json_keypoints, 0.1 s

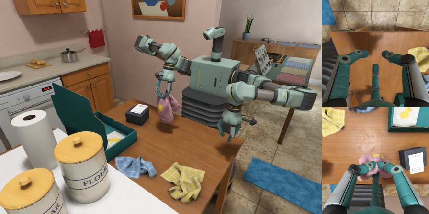R 471 -90 248, 32 0 -95, -47 -87 -16, 5, tips 0 -6 146, 6 9 147, -13 8 140. L 434 279 129, 0 0 -100, 86 50 0, 36, tips 0 26 146, 23 -13 147, -23 -13 147. Base. Camera 1204 470 710, -68 -54 -50, -61 79 -1
{"right": {"points": [433.4, -90.4, 361.7, 477.2, -79.0, 249.9, 465.3, -100.7, 245.8], "thumb": [0.0, -5.8, 145.9], "index": [6.3, 8.6, 147.2], "middle": [-12.7, 8.2, 140.5]}, "left": {"points": [434.7, 278.5, 249.2, 458.6, 293.0, 129.2, 409.8, 264.7, 129.3], "thumb": [0.0, 25.8, 146.4], "index": [23.0, -13.4, 146.8], "middle": [-22.8, -12.9, 146.5]}, "base": [0.0, 0.0, 0.000]}

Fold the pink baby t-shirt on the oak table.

{"right": {"points": [465.5, -126.5, 365.8, 522.3, -105.6, 259.5, 500.3, -147.3, 250.4], "thumb": [0.0, 22.1, 124.6], "index": [-29.4, -16.9, 111.6], "middle": [7.3, -4.1, 126.6]}, "left": {"points": [434.5, 278.7, 249.1, 458.7, 293.4, 129.1, 409.5, 264.8, 129.2], "thumb": [0.0, 25.9, 146.4], "index": [23.8, -13.9, 146.8], "middle": [-23.0, -13.2, 146.7]}, "base": [0.0, 0.2, 0.001]}
